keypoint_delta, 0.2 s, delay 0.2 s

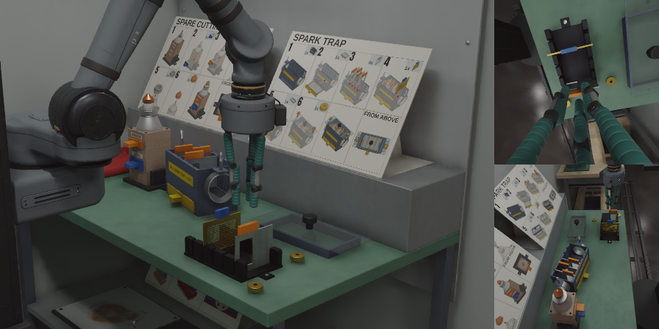R 3 477 1372, -1 100 1, 31 0 95, 25. Camera 625, 0 29 96, 100 -1 0

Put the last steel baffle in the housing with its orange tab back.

R505511483501500497501501497
